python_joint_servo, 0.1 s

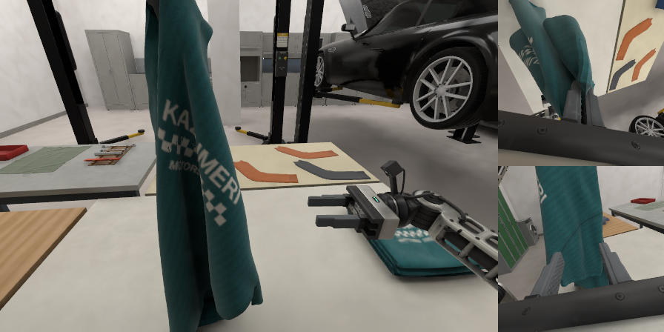R joints 39 49 -34 86 -35 69 -81, 477 -158 1119, 5 100 0, 100 -5 0, 50. L joints 131 18 -75 58 104 -106 126, 482 81 1436, 39 -23 -89, 88 -19 43, 3. Torso joints 482. Base. Head -3 26. Camera 132 -5 1386, 90 -5 -44, -5 -100 0
right.servo_j([0.678, 0.859, -0.599, 1.499, -0.615, 1.207, -1.410])
right.gripper.move(0.050)
left.servo_j([2.278, 0.307, -1.310, 1.019, 1.812, -1.851, 2.200])
left.gripper.move(0.003)
torso.move(0.482)
base.move(0.000, 0.000, 0.000)
head.move(-0.053, 0.453)

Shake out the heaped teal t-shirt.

right.servo_j([0.683, 0.862, -0.596, 1.503, -0.615, 1.207, -1.406])
right.gripper.move(0.048)
left.servo_j([2.274, 0.314, -1.295, 1.032, 1.802, -1.854, 2.070])
left.gripper.move(0.000)
head.move(-0.051, 0.451)
